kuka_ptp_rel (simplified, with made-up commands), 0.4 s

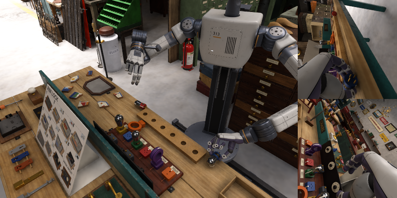R joints 42 47 -12 115 55 -74 -9, 599 -280 272, 50 -5 -87, 72 59 38, 48, tips 15 15 125, 24 78 125, 6 79 125, -10 40 66, -21 39 60. L joints 62 47 -79 84 119 -32 -111, 637 139 21, 65 -24 -73, 26 96 -9, 27, tips 15 -24 124, 24 -65 125, 6 -66 125, -9 -40 61, -21 -40 55. Torso joints 707. Base. Camera 1260 206 794, -67 -42 -61, -49 87 -6

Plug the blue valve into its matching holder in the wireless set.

R: PTP_REL {A1 6.34, A2 -4.11, A3 -2.25, A4 -6.29, A5 0.40, A6 -8.77, A7 12.08}
R: GRIP(49.0)
R: SET_thumb({thumb_x 0.0, thumb_y -1.1, thumb_z 0.0})
R: SET_index({index_x 0.0, index_y 0.9, index_z 0.0})
L: PTP_REL {A1 4.72, A2 0.83, A3 -4.23, A4 4.68, A5 -9.79, A6 2.51, A7 3.55}
L: GRIP(12.2)
L: SET_ring({ring_x -0.1, ring_y -0.9, ring_z -2.6})
L: SET_little({little_x -0.8, little_y -0.6, little_z -2.7})
